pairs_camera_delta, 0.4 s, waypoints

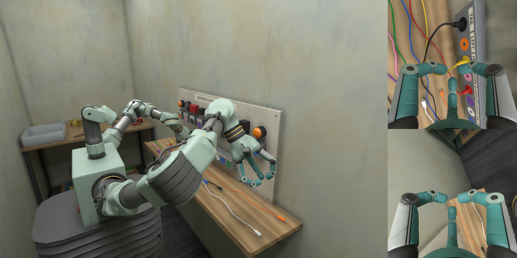R 210 155 646, 53 85 -4, -67 45 59, 23, tips 0 -19 133, 17 9 133, -17 9 132. L -29 87 1353, 39 57 73, 42 -81 41, 22, tips 0 19 133, 17 -9 132, -17 -9 132. Base. Camera 640, -4 -95 -31

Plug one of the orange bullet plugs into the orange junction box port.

R: position x=+0 y=+0 z=+0 grip=+1 thumb thumb_x=+0 thumb_y=+0 thumb_z=+0 index index_x=+0 index_y=+1 index_z=+0 middle middle_x=+0 middle_y=+0 middle_z=+0 | L: position x=+49 y=+25 z=-84 rotation rx=-2.5 ry=-28.4 rz=-9.0 grip=+1 thumb thumb_x=+0 thumb_y=+0 thumb_z=+0 index index_x=+0 index_y=+0 index_z=+0 middle middle_x=+0 middle_y=+0 middle_z=+0 | base forward=+0 left=+0 turn_left=+0.0
